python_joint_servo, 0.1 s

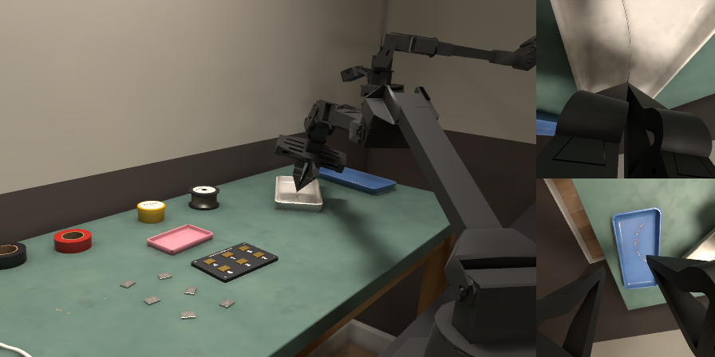R joints 31 42 43 0 95 33, 524 -185 146, 0 1 -100, 3 100 1, 50. L joints 41 62 30 -7 62 -14, 592 43 30, 40 -20 -89, 78 58 23, 0. Camera -19 954 358, 58 -76 -28, -78 -62 5
right.servo_j([0.549, 0.731, 0.751, 0.005, 1.655, 0.577])
right.gripper.move(0.050)
left.servo_j([0.711, 1.090, 0.528, -0.131, 1.077, -0.237])
left.gripper.move(0.000)

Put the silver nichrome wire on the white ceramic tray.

left.servo_j([0.712, 1.112, 0.498, -0.132, 1.092, -0.234])
